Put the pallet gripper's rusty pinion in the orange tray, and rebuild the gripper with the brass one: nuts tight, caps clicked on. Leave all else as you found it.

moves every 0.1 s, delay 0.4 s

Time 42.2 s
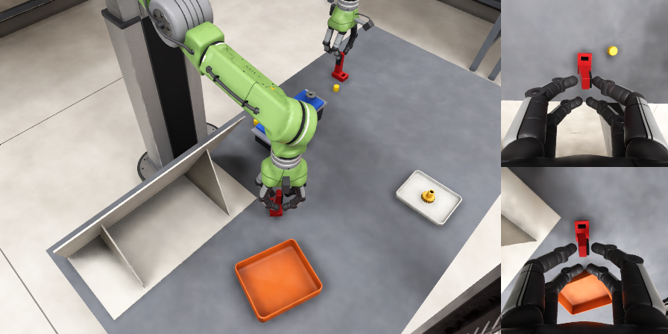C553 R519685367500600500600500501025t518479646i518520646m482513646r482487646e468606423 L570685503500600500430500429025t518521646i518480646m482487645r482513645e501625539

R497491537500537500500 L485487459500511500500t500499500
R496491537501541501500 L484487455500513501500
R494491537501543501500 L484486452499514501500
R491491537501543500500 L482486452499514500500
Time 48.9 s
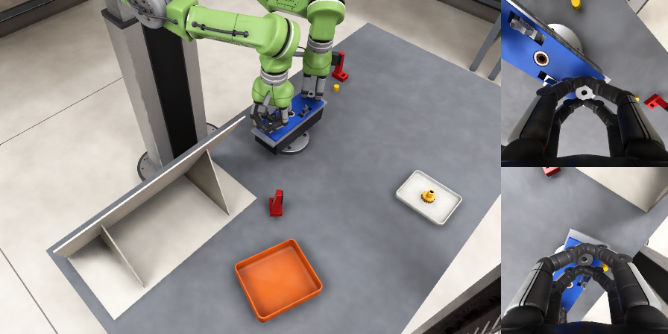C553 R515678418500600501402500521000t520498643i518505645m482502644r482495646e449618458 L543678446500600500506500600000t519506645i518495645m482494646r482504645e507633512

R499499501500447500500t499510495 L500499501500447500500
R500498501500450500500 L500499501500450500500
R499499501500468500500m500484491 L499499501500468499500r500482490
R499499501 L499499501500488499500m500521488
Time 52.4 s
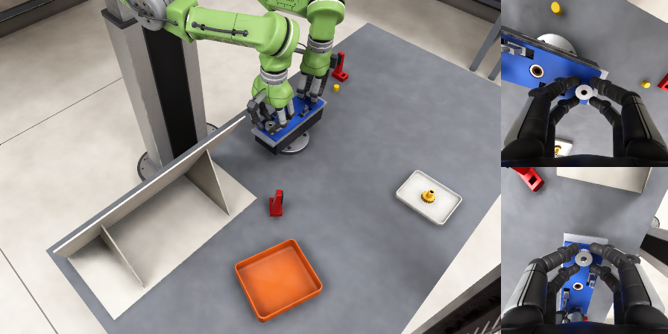C553 R515678418500600500423500564014t519485647i518515647m482515647r482485647e449620458 L543678446500600500551500586015t518515647i518484647m482485647r482516646e507632512

R499500501500554500500 L499499501500554500500e500491500
R499500501500554500500 L499499501500554499500
R499500501500554500500 L499499501500554499500
R500499500500554500500 L500499501500553500500
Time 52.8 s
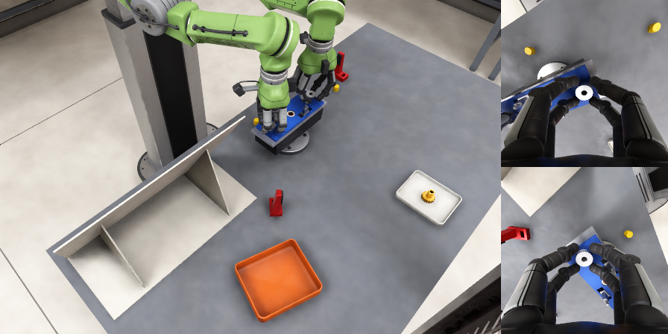C553 R515678418500600500492500600014t519485647i518515647m482515647r482485647e449623458 L543678446500600500597500523015t518515647i518484647m482485647r482516646e507631513

R500499501500554500500 L500499501500554500500
R499499501500554500500 L499500501500554500500
R499500501500554500500 L499500501500554500500
R499499501500554500500 L499499501500554500500
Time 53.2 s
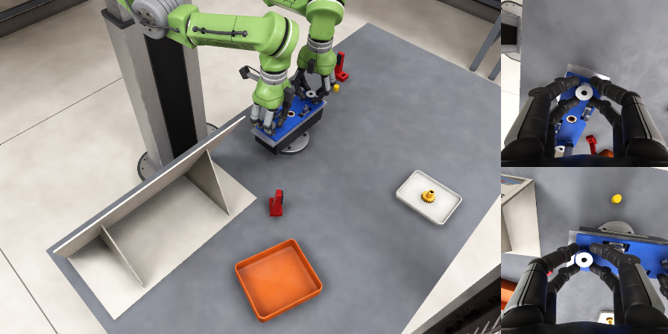C553 R515678418500600500566500575014t519485647i518515647m482515647r482485647e449626458 L543678446500600500585500447015t518515647i518484647m482485647r482516646e506628513

R499499501500554500500 L499499501500554500500
R499500501500553500500 L499499501500553500500
R500499500500553500500 L500499501500553500500
R499499500500554500500 L499500501500554500500
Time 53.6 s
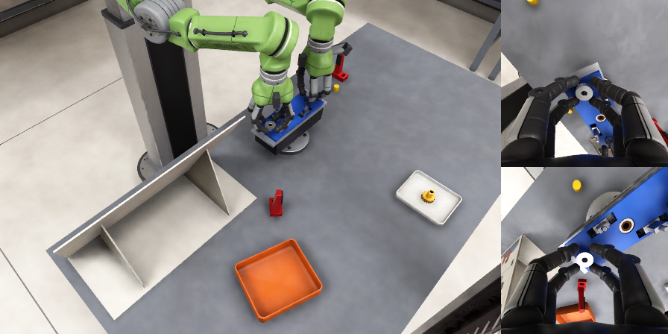C553 R515678418500600500600500505014t519485647i518515647m482515647r482485647e449628457 L543678446500600500521500402015t518515647i518484647m482485647r482516646e506625513

R499499501500554500500 L500500501499554500500
R499500501499542500500 L499499500499542500500
R500499501499521500500 L499499501500521500500
L499499501
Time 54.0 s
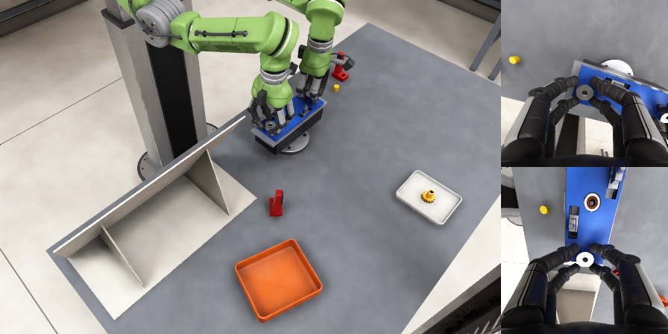C553 R515678418500600500574500433014t519485647i518515647m482515647r482485647e450631457 L543678446500600500445500416015t518515647i518484647m482485647r482516646e506623514

hold
hold
hold
R499499501500498500500t500503500i500497500m500496500r500503500 L499499501500499500500t500497500i500503500m500503500r500497500
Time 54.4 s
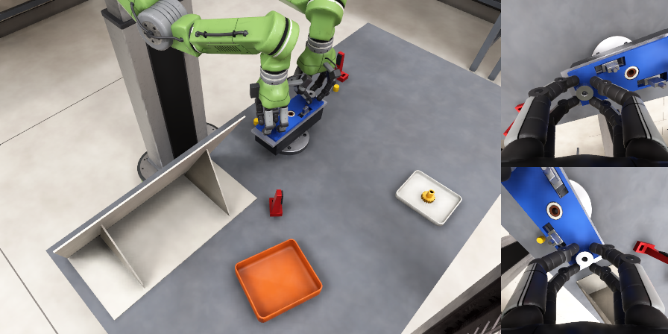C553 R515678418500600500525500403014t519485647i518515647m482515647r482485647e450633457 L543678446500600500408500461015t518515647i518484647m482485647r482516646e506621514

Rt500505500i500495500m500494500r500505500 L499499501500498500500t500495500i500506500m500505500r500495500
R499499501500497500500t500505500i500495500m500494500r500505500 L499499501500497500500t500495500m500505500
R499500501500493500500t500505500i500495500m500494500r500506500 L500500501500493500500t500495500i500506500m500505500r500495500
R499500500500476500500t500505500i500495500m500494500r500506500 L500500501500476500500t500495500i500506500m500505500r500495500
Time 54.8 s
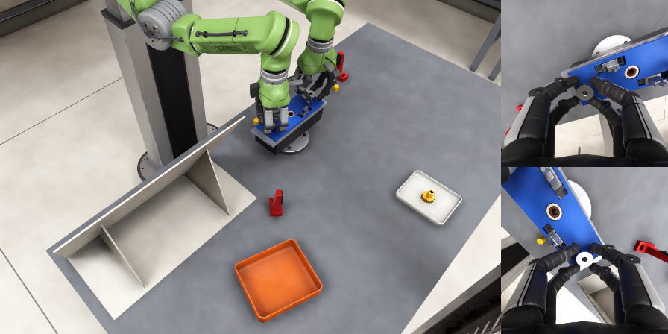C553 R515678418500600500525500403014t519485647i518515647m482515647r482485647e450633457 L543678446500600500408500461014t518515647i518485647m482485647r482515646e506621514

R499499500500458500500t500505500i500495500r500506500 L499499501500457500500t500495500i500506500m500505500r500495500
R499499501500448500500t500503499i500495498m500495498r500505498e499492500 L499499501500448500500t500499500m500505500r500495500
R500499501500446500500t500508496i500486493m500487493r500513493 L500499501500447500500t500493496i500509495m500508496r500492496
R500499501500446500500t500513492i500479488m500479488r500521488 L500499501500446499500t500487493i500517490m500517491r500485492
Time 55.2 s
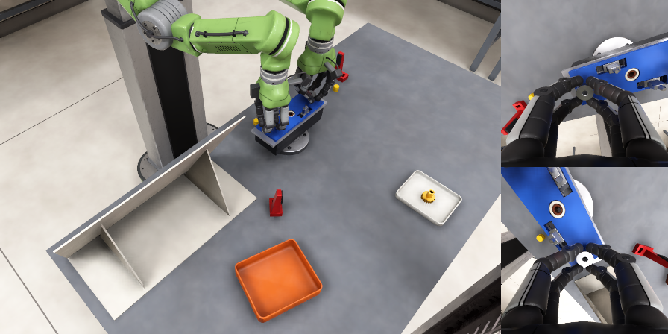C553 R515678418500600500534500406002t519492647i518510647m482508647r482491647e450632457 L543678446500600500412500452002t518509647i518491647m482491647r482510647e506621514

R499499501500446500500t500514492i500477487m500477487r500522487 L500499500500446499500t500482490i500522486m500523486r500478487
R499499501500446500500t499514493r500523488 L500499500500446500500t500484492r500480489
R499498501500446500500r500522488 L500498501499446500500t500484492i500521488r500480489
R499498501500446500500 L500498501500446499500m500521488
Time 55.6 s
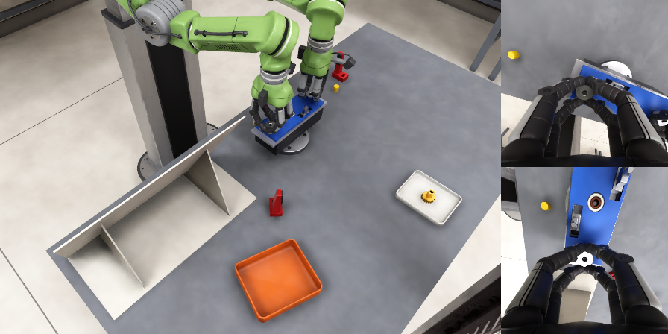C553 R515678418500600500589500455000t519495646i518507646m482505647r482493647e450630457 L543678446500600500469500405000t518507647i518495647m482493647r482507647e506623514

R499499501500447500500 L500498500500446499500
R499499502500446500500 L500498500500446500500
R499499502500446500500 L500498501500446500500
R499499502500446500500e501490500 L500498501500446500500
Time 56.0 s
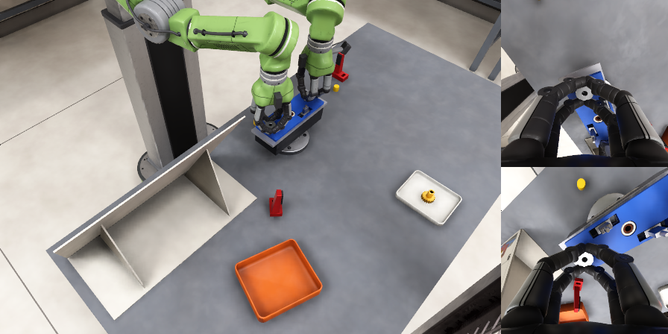C553 R515678418500600500595500532000t519496645i518507646m482505646r482494646e449628457 L543678446500600500546500411000t519505646i518498644m482494646r482505645e506626514

R499499501500446500500 L500498501500446500500
R499499501500446500500 L500498501500446500500
R499499501500447500500 L500498500500446499500
R499499501499446500500 L500498500500446499500
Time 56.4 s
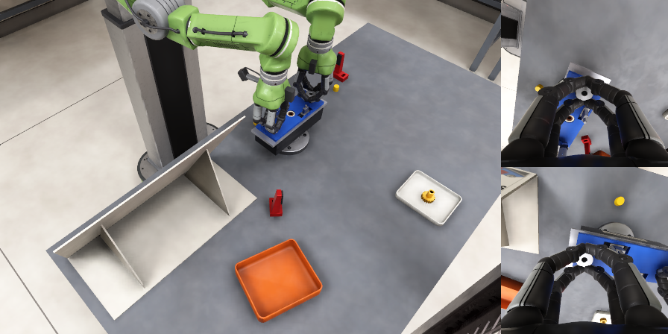C553 R515678418500600500543499590000t519498645i518505645m482504646r482494646e449626458 L543678446500600500596500471000t519504646i518498644m482494646r482505645e507629513

R499499501499446500500i500480489 L500498501499446500500
R499499501500446500500 L500498501499446500500
R499499501500446500500 L500498501500446500500
R499499501500446500500 L500498501500446500500
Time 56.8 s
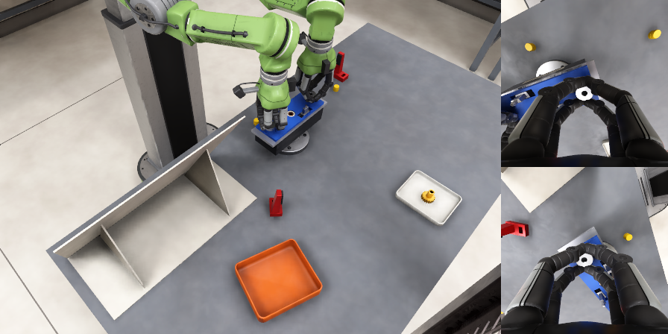C553 R515678418500600501466499594000t519498645i518505645m482504646r482494646e449622458 L543678446500600501587499549000t519504646i518498644m482494646r482505645e507631513

R499499501500446500500 L500498501500446500500
R499499502500446500500 L500498501500447500500
R499499502500446500500e501489500 L500498501500446500500
R499499502500446500500 L500498501500446500500
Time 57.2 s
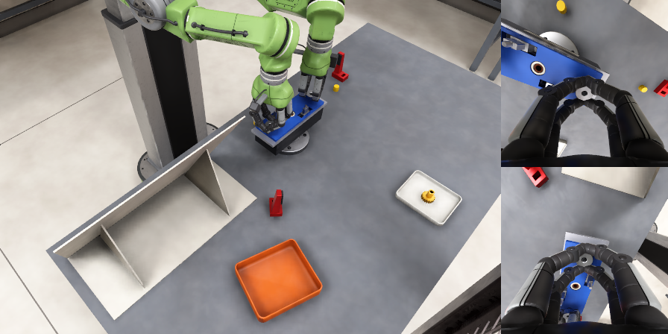C553 R515678418500600500409500541000t519498645i518505645m482504646r482494646e449619458 L543678446500600500526500597000t519505646i518498644m482494646r482505645e507633512

R499499502500446500500 L500498501500446500500
R499499502500446500500 L500498501500446499500
R499499502500450499500 L500498501500450499500
R499499502500468499500 L499498501499468500500
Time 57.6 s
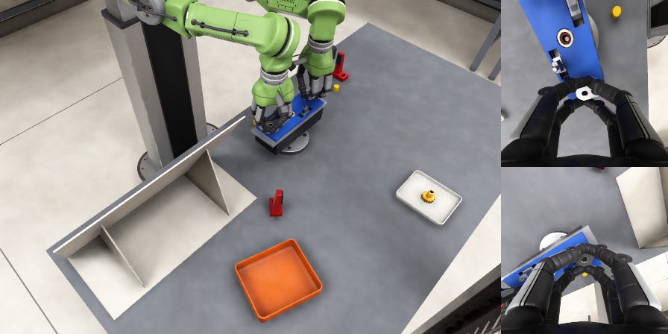C553 R515678418500600500407500463000t519498645i518505645m482504646r482494646e449616458 L543678446499600500449499586000t519505646i518498644m482494646r482505645e507634512

R499499502500488500500 L499498501499488500500
Ri500479489m500481489
R499499501t499509495i500482491m500484491r500518490 Lt499489494i500512494m500513493r500489494
Rt499510495i500481490m500483491r500519490 Lt499488494i500513494m500514493
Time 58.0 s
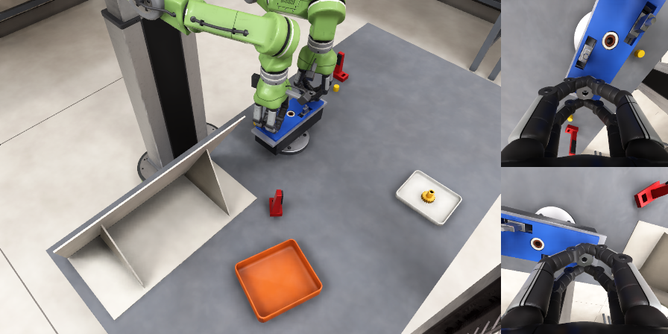C553 R515678418500600500456500410000t519498645i518505645m482504646r482494646e448613458 L543678446500600500405500530000t519506646i518499644m482496645r482503644e508635511

R499499501500502500500t499505497i500488493m500490494r500512493 L499498501500501500500t499493496i500507497m500508496r500494497
R499499501500503500500t499495500i500501498m500503499r500500498 L499498501500502500500t499503499i500495500m500497499r500504500
R499499501500503500500t499488501i500510501m500512501r500490500 L499498501500503500500t499509500i500487502m500490501r500512502
R499499502500506500500t499486502i500511502m500514502r500489501 L499498501500507500500t499510501i500485502m500489501r500512502
R499498501500524500500t500488502i500511502m500514502r500489502 L499499501500524500500t499509501i500486502m500489502r500512502
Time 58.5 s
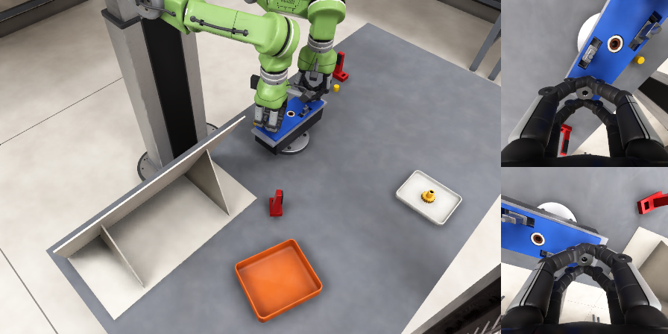C553 R515678418500600500460500408000t519498645i518505646m482501645r482495646e448613458 L543678446500600500403500525000t519505646i518498644m482496645r482502644e507636512

R499499501500543500500t500495501i500505501m500508501r500495501 L499500501500542500500t500503501i500494501m500495501
R500499500500552500500t500500501i500501500m500502500r500499500 L499500501500552500500i500499500m500499500r500502500
R500500500500553500500t500502500m500499500r500501500 L500500501500554500500t500499500i500502500m500501500r500499500
R499500500499554500500m500498500 L500500501500554500500r500498500
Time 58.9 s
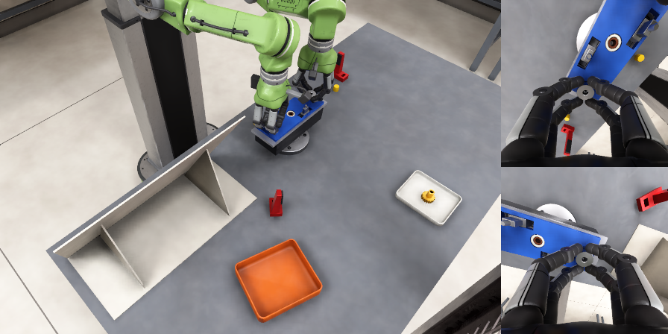C553 R515678418500600500455500411008t518488646i518512646m482510646r482488645e448613458 L543677446500600500405500531008t519513646i518489646m482489646r482511646e508635512

R499499501499554500500 L499499501500554500500
R499499502500554500500 L499499501500554500500
R499499501500554500500 L499499501500554500500
R499500501500554500500e502504499 L499499501500554500500
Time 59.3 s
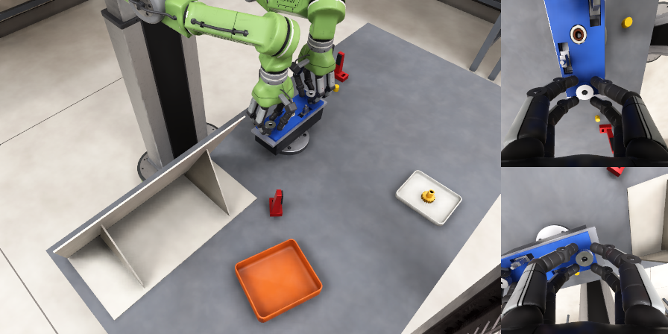C553 R515678418500600500408500461016t518484647i518516647m482517646r482484646e449616458 L543678446500600500447500585017t518516647i518483647m482484646r482517647e507634512

R500499500500553500500 L499500501500553499500
R499499501500554500500 L499499501500553499500
R499499501500554500500 L499499500500554500500e500491500
R499500501500554500500 L500499501500554500500
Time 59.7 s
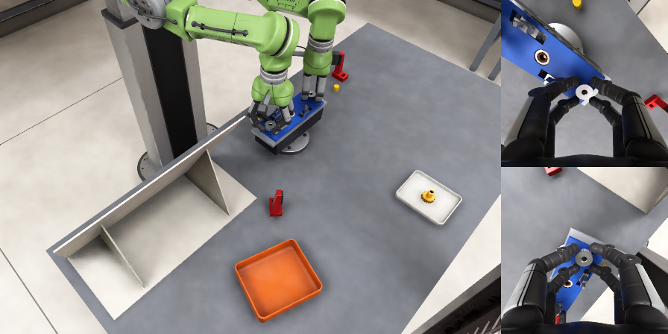C553 R515678418500600500408500539015t518484647i518516646m482516647r482485646e449619458 L543678446499600500524500597015t518516647i518485646m482485646r482516647e507633512

R500499501500554500500 L500499501500554500500
R500499501500553500500 L499499501500554500500
R499500501500553500500 L499500501500554500500
R499500500500554500500 L499499501500553500500
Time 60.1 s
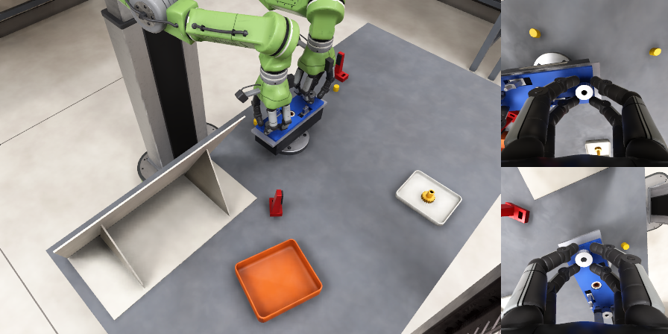C553 R515678418500600500463500593015t518484647i518516646m482516647r482485646e449622458 L543678446500600500586500551015t518516647i518485646m482485646r482515647e507631513

R499499500500554500500 L499499501500553500500
R499499501500554500500 L499499501500554500500
R499499501500554500500 L499499501500554500500
R499500501500554500500 L500499501500554500500
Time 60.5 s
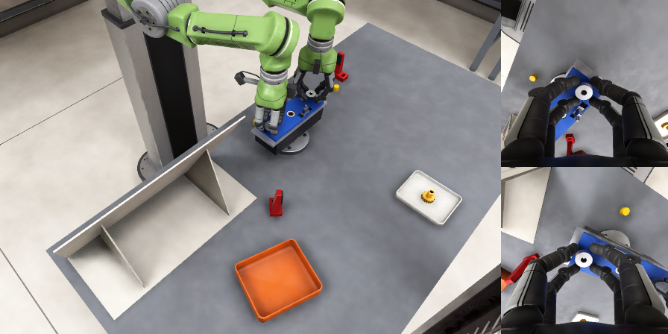C553 R515678418500600500540500592015t518484647i518516646m482516647r482485646e449625458 L543678446500600500597500474015t518516647i518485646m482485646r482515647e507628513

R499500501500554500500 L500499501499554500500
R500499501500554500500 L499500501499554500500
R500499501500553500500 L499500501500554500500
R499499501500554500500 L500499500500554499500
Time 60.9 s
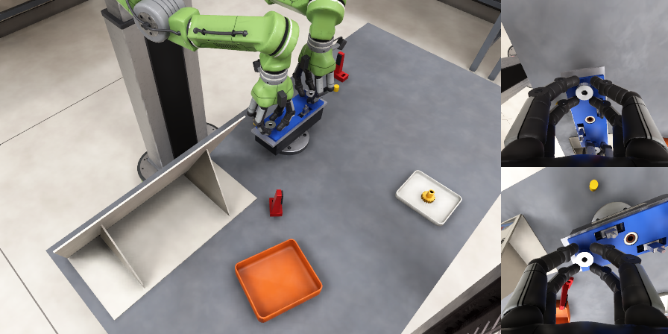C553 R515678418500600500594500535015t518484647i518516646m482516647r482485646e449628457 L543678446500600500549500413015t518516647i518485646m482485646r482515647e507626513

R499500501500554500500e501502499 L499499501500553500500
R499499501500554500500 L499499501500554500500
R499499501500550500500 L499499501500550500500
R499499500499531500500 L499499501500531500500
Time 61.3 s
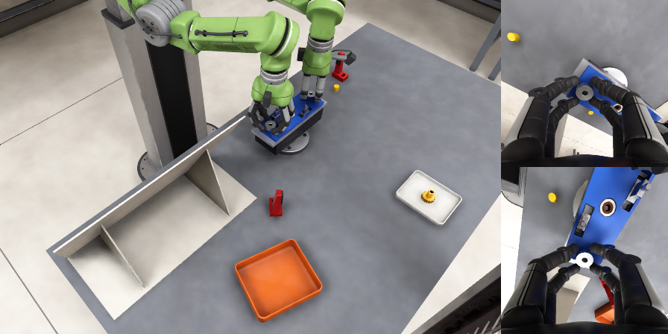C553 R515678418500600500590500457015t518484647i518516646m482516647r482485646e450630457 L543678446500600500472500404015t518516647i518485646m482485646r482515647e506623514

R499500500499511500500 L499500501500512500500
R500499501500502499500
hold
hold
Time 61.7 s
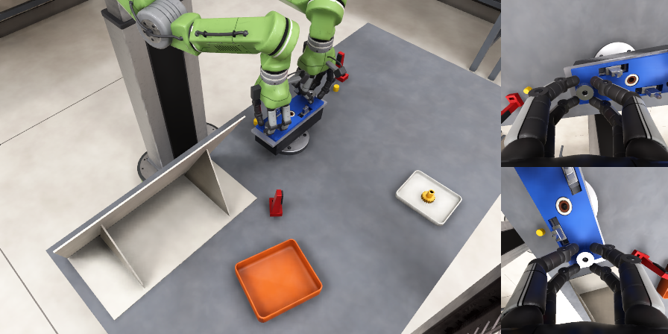C553 R515678418500600500534500406015t518484647i518516646m482516647r482485646e450632457 L543678446500600500413500451015t518516647i518485646m482485646r482515647e506621514

R499500501500498500500t500503500i500497500m500497500r500502500 L500499501499498500500t500497500i500503500m500503500r500497500
R499499501500497501500t500505500i500495500m500495500r500504500 L500499501499497500500t500495500i500505500m500505500r500495500
R499499501500497501500t500505500m500495500r500504500 L499499501500497500500t500495500i500505500r500495500
R499499501500494500500t500505500i500495500m500495500r500505500 L499499501500494500500t500495500i500505500m500505500r500495500
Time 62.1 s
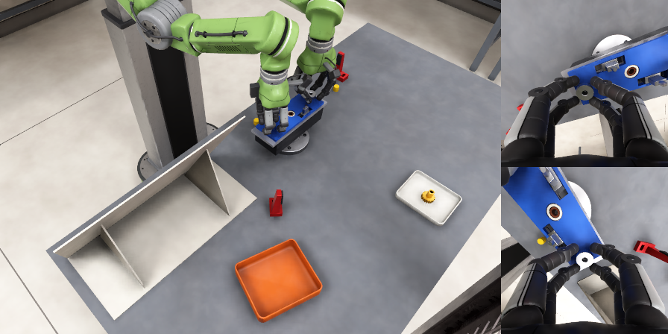C553 R515678418500600500524500403015t518484647i518516646m482516647r482485646e450632457 L543678446500600500408500461015t518516647i518485646m482485646r482515647e506620514

R499499501500476499500t500505500i500495500m500495500r500505500 L499499500500476500500t500495500i500505500m500505500r500495500
R499499500500457500500t500505500i500495500m500495500r500505500 L499499501500457500500t500495500i500505500m500505500r500495500
R499499500500448500500t500504500i500499500m500495500r500505500 L500499501500448500500t500499500i500503500m500503500r500497500
R500500501500447500500t500503498i500495498m500495498r500504498 L500499501500446500500t500494497i500508496m500509496r500492496
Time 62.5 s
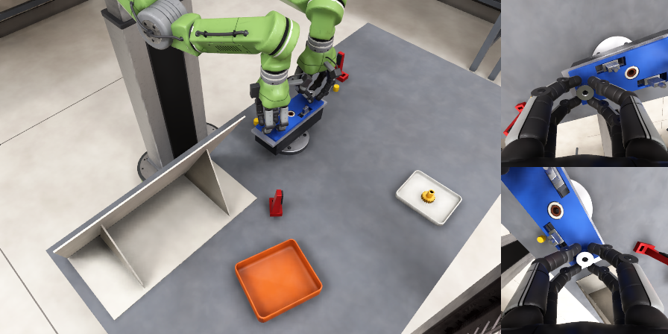C553 R515678418499600500527500404007t518489647i518512647m482512647r482488646e450632457 L543678446500600500409500458007t518511647i518489647m482488647r482512647e506621514

R500500501500447500500t500509495i500486493m500487493r500512493 L500500501500446500500t500488493i500516491m500517491r500484491
R499500501500446500500t500514492i500478488m500480488r500520489 L500500500500446500500t500484491i500521488m500522487r500478487
R499499501500446500500t500514492i500477488m500479488r500521488 L500499500500446500500
R499499501500446500500r500521489e500491500 L500498501500446499500t500485492i500520489
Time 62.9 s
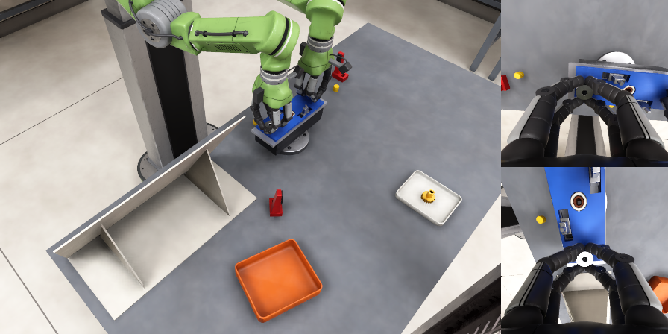C553 R515678418500600500572500431000t519493647i518509647m482507647r482492647e450631457 L543678446500600500443500418000t518508648i518492647m482492647r482508647e506623514

R499499501500446500500 L500498501500446499500
R499498502500446500500t499513493 L500498501500446500500
R499499502500446500500 L500498501500447500500
R499499501500446500500 L500498501500446500500t500487493
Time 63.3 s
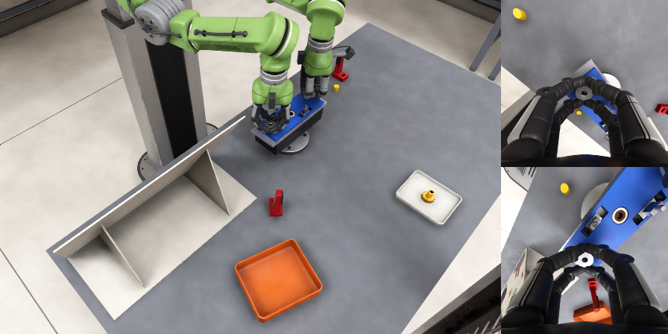C553 R515678418500600500600500503000t519496645i518507646m482505645r482494646e450629457 L543678446500600500519500402000t519506646i518495645m482494646r482505645e506625514

R499499502500446500500 L500498501500446500500
R499499502500446500500 L500498501500446500500
R499499501500446500500 L500498500500446499500
R499499501500446500500 L500498501500446499500
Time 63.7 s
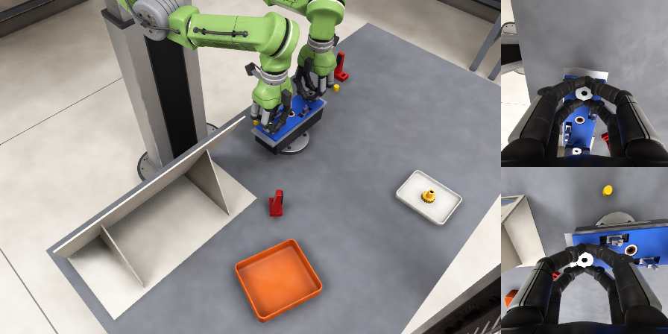C553 R515678418500600500568500573000t519496645i518507646m482505645r482494646e449626458 L543678446500600500583500444000t519504645i518497644m482494646r482505645e507628513

R499499501500446500500 L500498501500446500500
R499499501500446500500e500490500 L500498500500446500500
R499499501500446499500 L500498501500446500500
R499499501500446499500 L500498501499446500500
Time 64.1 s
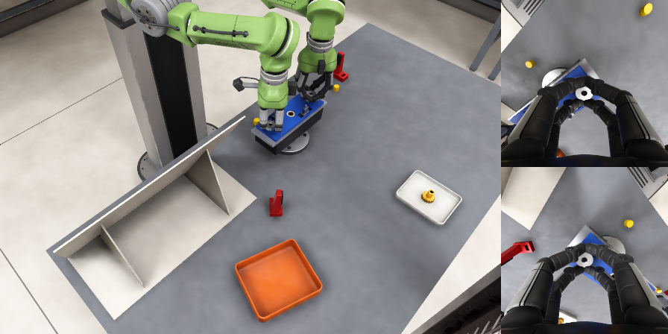C553 R515678418500600500495500600000t519496645i518507646m482504645r482494646e449623458 L543678446500600500598500521000t520504645i518498644m482494646r482505645e507630513

R499499501500446500500 L500498501499446500500
R499499501499446500500 L500498501500446500500
R499499501500446500500 L500498501500446500500
R499499501500446500500 L500498501500446500500
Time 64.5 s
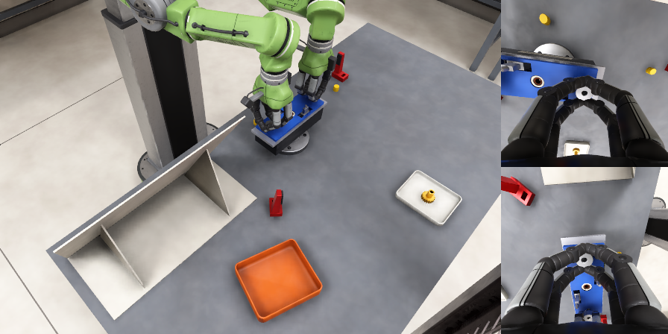C553 R515678418500600501425500566000t519498644i518505646m482504645r482494646e449620458 L543678446500600501554500584000t520504645i518498644m482494646r482505645e507632512

R499499502500446500500 L500498501500446500500
R499499502500446500500 L500498501500446500500
R499499502500446500500 L500498501500446499500
R499499502500450499500 L499498501500450499500r500483491
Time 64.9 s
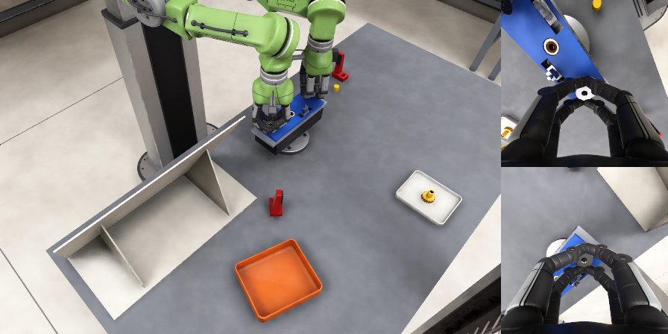C553 R515678418500600500400500492000t519498644i518505646m482504645r482494646e449617458 L543678446499600500477500597000t520505645i518497644m482494646r482505645e507634512

R499499502500469499500 L499498501500469500500
R499499501500488500500 L499498501500488500500
hold
Lt499488495i500514493m500516492r500486493
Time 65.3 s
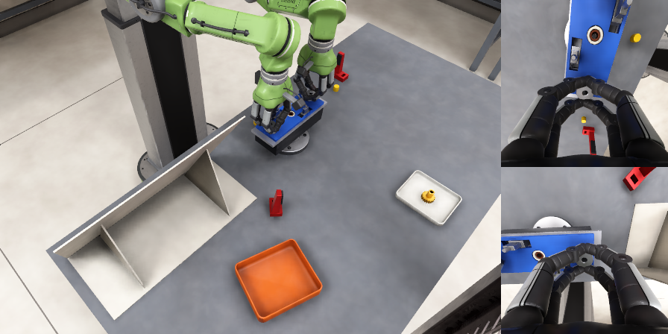C553 R515678418499600500436500423000t519498644i518505646m482504645r482494646e449614458 L543678446500600500414500551000t520505646i518498644m482496645r482502644e507635512

R499499502500501500500 Lt499488494i500514492m500517491r500486492
R499499502500502500500t499505497i500487493m500487493r500514493 L499499501500502500500t499493496i500508495m500510494r500492495
R499499501500503500500t499495500i500500498m500500498r500501498 L499499501500503500500t499502499i500496500m500498499r500504500
R499499501500503500500t500487502i500509501m500509501r500492501 L499498501500503500500t499509500i500488502m500490501r500512502
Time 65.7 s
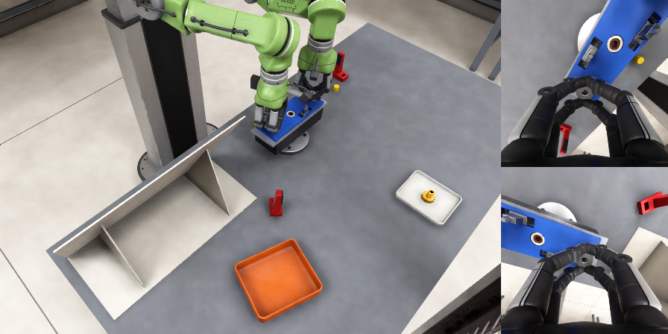C553 R515678418500600500460500408000t519498644i518505646m482504645r482494646e449613458 L543678446500600500403500525000t520505646i518498644m482496645r482502644e508635512

R499499502500506500500t500487502i500511501m500510501r500491501e501497499 L499498501500506500500t499511502i500486503m500489502r500513503
R499499502500524500500t500488503i500511502m500510502r500491502 L499499501500523500500t499509502i500486503m500489502r500513503
R499499501500543500500t500496501i500505501r500496501 L499500501500542500500t500503500i500494501m500495501r500508501
R499499500500552500500t499500500i500501500m500501500 L499500501500552500500i500499500m500499500r500502500
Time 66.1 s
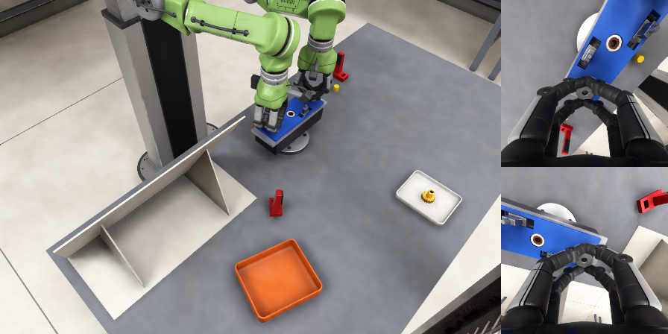C553 R515678418500600500458500409000t519496644i518506645m482506645r482493645e449613458 L543678446500600500404500528000t519506645i518497644m482495645r482504644e508635512

R499500500500554500500t500502500 L500499500500554500500t500499500m500501500r500499500
R500500500499554500500i500499500 L500499501500554500500r500498500
R500499501499554500500 L499499501500554500500i500501500
R499499501500554500500 L499500501500554500500
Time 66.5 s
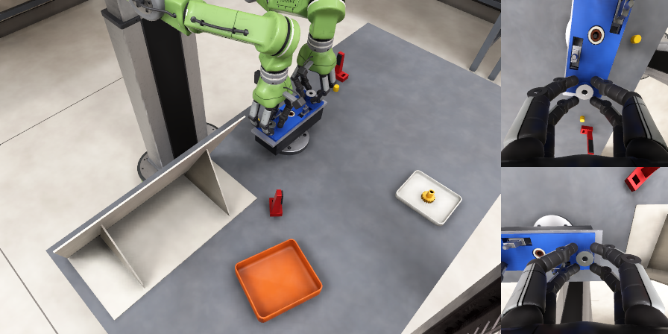C553 R515678418500600500424500435017t519483647i518516647m482516647r482484647e449614458 L543677446500600500424500565017t519516646i518483647m482484647r482517647e508635512

R499499501500554500500 L499500501500554500500
R499499501500553500500 L499499501500554500500
R500499501500553500500 L499499501500554500500
R499500501500554500500 L500499501500554500500
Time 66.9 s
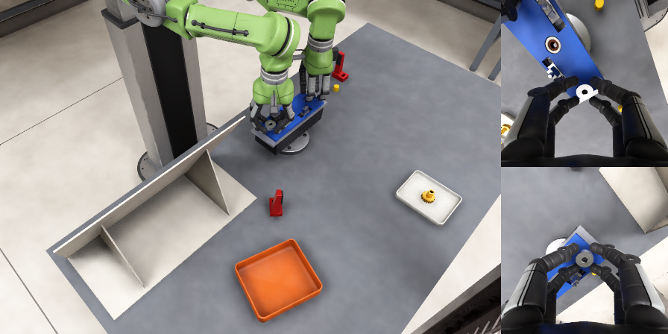C553 R515678418500600500400500510015t519485647i518516647m482515646r482484647e449617458 L543677446500600500494500600015t518515647i518484646m482485646r482516647e507634512

R499500501500554500500 L500499501500554500500
R499499501500554500500e501503499 L499499501500553500500e500491500
R499499500500554500500 L499499501500553500500
R499499501500554500500 L499500501500554500500
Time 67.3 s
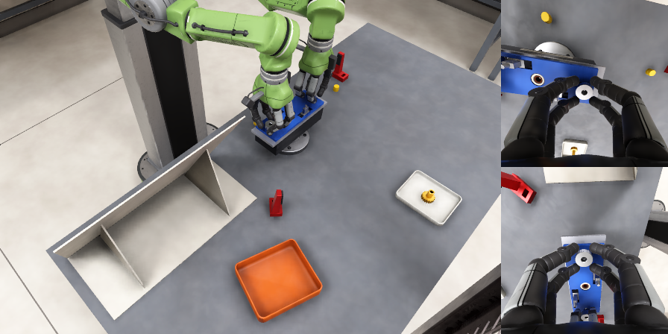C553 R515678418500600500437500578015t519485647i518515647m482515646r482484647e449621458 L543677446500600500567500574015t518515647i518485646m482485646r482516647e507632512

R500499501500554500500 L499499501500554499500
R500500501500553500500 L499499500500554499500
R499499500500553500500 L499500501500554500500
R499499500500554500500 L500499501500554500500
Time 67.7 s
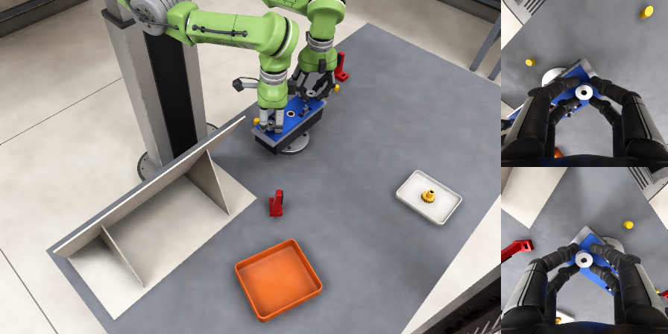C553 R515678418500600500512500599015t519485647i518515647m482515646r482484647e449623458 L543677446500600500600500504015t518515647i518485646m482485646r482516647e507629513

R499499501500554500500 L500499501500553500500
R500499501500554500500 L499499501500553500500
R499500501500554500500 L499499501500554500500
R499499501500553500500 L499499501500554500500
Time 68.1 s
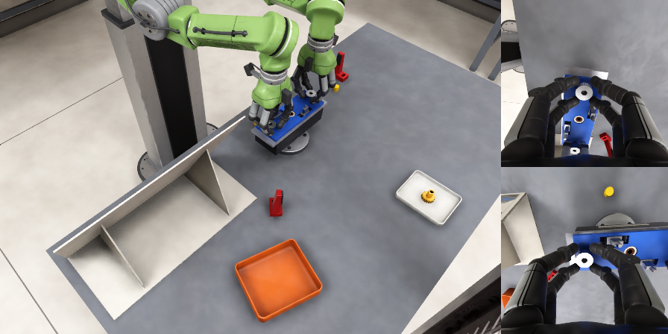C553 R515678418500600500579500561015t519485647i518515647m482515646r482484647e449626458 L543677446500600500572500431015t518515647i518485646m482485646r482516647e507627513

R499500501500553500500 L499499501500554500500
R500499501500554500500 L500499501500554500500
R499499501500554500500 L500500501500553500500
R499499501500554500500 L499500501500553500500
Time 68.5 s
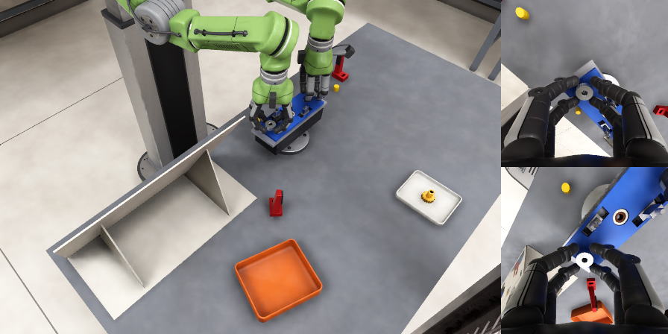C553 R515678418500600500599500486015t519485647i518515647m482515646r482484647e450629457 L543677446500600500502500400015t518515647i518485646m482485646r482516647e506625514

R499500500500550500500 L499499500499550500500
R499499500500532500500 L499499501499532500500
R499499501 L499499501500512500500
hold
